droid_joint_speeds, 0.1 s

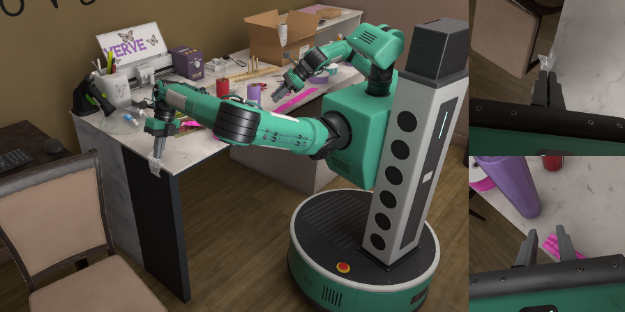R joints 101 15 -75 125 -107 70 56, 406 141 744, 35 62 -70, 87 -50 -1, 28. L joints 21 121 -25 107 98 -88 20, 366 670 698, -9 33 -94, 24 -91 -35, 2. Torso joints 192. Camera -682 1090 1385, 69 -48 -54, -58 -82 -1

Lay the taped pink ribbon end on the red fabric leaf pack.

[0.00, -0.01, 0.00, -0.01, 0.00, 0.00, 0.00, 0.75, -0.26, -0.02, 0.38, 0.22, 0.08, -0.08, 0.37, 0.97, -0.002]
